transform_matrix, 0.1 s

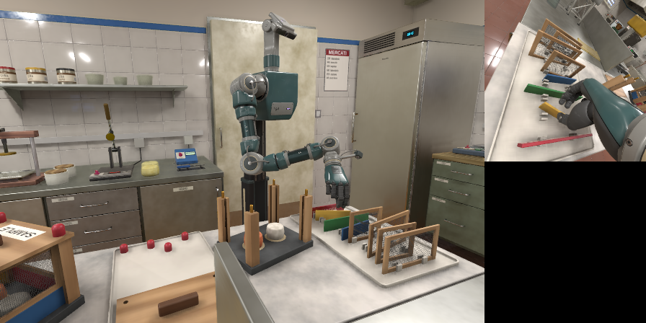R 485 -41 69, 4 -5 -100, 78 -62 6, 15, tips 15 32 125, 24 62 125, 6 62 125, -10 41 66, -22 39 60. Base. Camera 1026 -809 406, -82 53 -19, 55 84 -2
matrix: 0.624 0.780 0.039 0.485 0.781 -0.622 -0.050 -0.041 -0.015 0.061 -0.998 0.069; gripper: 0.015; thumb: 0.015 0.032 0.125; index: 0.024 0.062 0.125; middle: 0.006 0.062 0.125; ring: -0.010 0.041 0.066; little: -0.022 0.039 0.060
base: 0.000 0.000 0.000

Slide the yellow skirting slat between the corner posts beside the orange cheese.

matrix: 0.624 0.780 0.042 0.485 0.781 -0.622 -0.045 -0.042 -0.008 0.061 -0.998 0.067; gripper: 0.016; thumb: 0.015 0.031 0.125; little: -0.021 0.039 0.060
